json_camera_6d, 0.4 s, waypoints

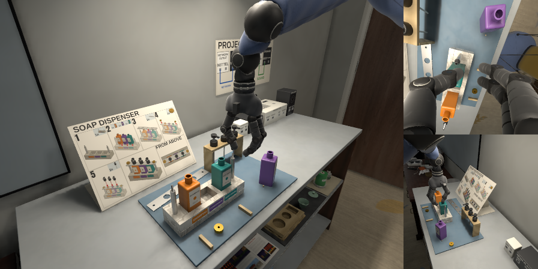R 127 37 675, 4 91 41, 78 23 -58, 28, tips 0 -26 177, 15 24 178, -15 25 178. Base. Camera 1341, -3 -91 -42
{"arm": {"position": [0.127, 0.037, 0.675], "rotation": [0.619, -0.346, 0.705, 0.785, 0.230, -0.576], "gripper": 0.028, "thumb": [0.000, -0.026, 0.177], "index": [0.015, 0.024, 0.178], "middle": [-0.015, 0.025, 0.178]}, "base": [0.000, 0.000, 0.000]}

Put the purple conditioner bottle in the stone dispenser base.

{"arm": {"position": [0.237, 0.029, 0.738], "rotation": [0.488, -0.381, 0.785, 0.872, 0.184, -0.453], "gripper": 0.028, "thumb": [0.000, -0.026, 0.177], "index": [0.015, 0.025, 0.178], "middle": [-0.015, 0.025, 0.178]}, "base": [0.000, 0.000, 0.000]}
